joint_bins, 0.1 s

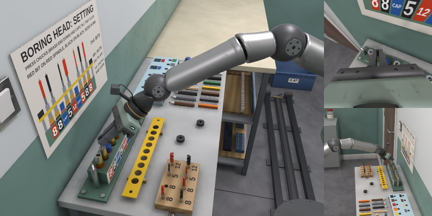R joints -13 58 11 55 7 19 -21, 841 300 955, 66 38 -64, 50 -87 0, 6. Torso joints 481. Base. Camera 527 861 1515, 19 -79 -59, -97 -22 -2

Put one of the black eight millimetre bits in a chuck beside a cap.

128 128 128 128 128 128 128 37 128 128 128 128
